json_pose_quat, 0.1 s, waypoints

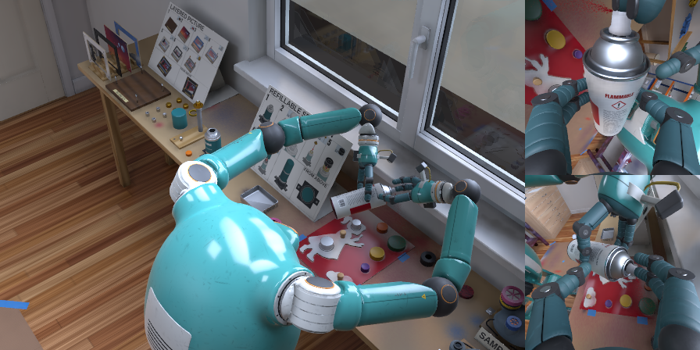R 533 -21 293, -21 85 -48, 98 16 -15, 60, tips 0 -39 145, 12 38 146, -12 39 146. L 493 33 254, -48 -51 -72, -47 -54 70, 59, tips 0 39 145, 12 -37 147, -12 -38 147. Base. Camera -557 -831 1562, 45 58 -68, 78 -62 -1
{"right": {"position": [0.533, -0.021, 0.293], "rotation": [0.425, -0.587, -0.630, -0.279], "gripper": 0.060, "thumb": [0.000, -0.039, 0.145], "index": [0.012, 0.038, 0.146], "middle": [-0.012, 0.039, 0.146]}, "left": {"position": [0.493, 0.033, 0.254], "rotation": [0.349, 0.866, -0.327, -0.145], "gripper": 0.059, "thumb": [0.000, 0.039, 0.145], "index": [0.012, -0.037, 0.147], "middle": [-0.012, -0.038, 0.147]}, "base": [0.000, 0.000, 0.000]}

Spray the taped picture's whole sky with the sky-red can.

{"right": {"position": [0.512, 0.007, 0.289], "rotation": [0.441, -0.555, -0.635, -0.307], "gripper": 0.045, "thumb": [0.000, -0.040, 0.145], "middle": [-0.012, 0.010, 0.140]}, "left": {"position": [0.486, 0.056, 0.258], "rotation": [0.310, 0.883, -0.327, -0.130], "gripper": 0.044, "thumb": [0.000, 0.004, 0.134], "index": [0.012, -0.009, 0.139], "middle": [-0.012, -0.008, 0.140]}}
